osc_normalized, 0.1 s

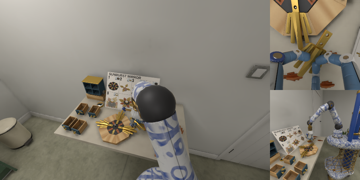R 476 157 68, 1 -1 -100, 75 -67 1, 9, tips 0 -19 132, 7 6 130, -6 6 131. Base. Camera 26 155 717, 78 4 -63, 5 -100 0

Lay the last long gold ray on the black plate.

[-0.093, 0.153, -0.001, 0.000, -0.003, -0.265, 1.00, 0.000, 0.000, 0.000, 0.000, 0.000, 0.000, 0.000, 0.000, 0.000, 0.000, 0.000, 0.000]
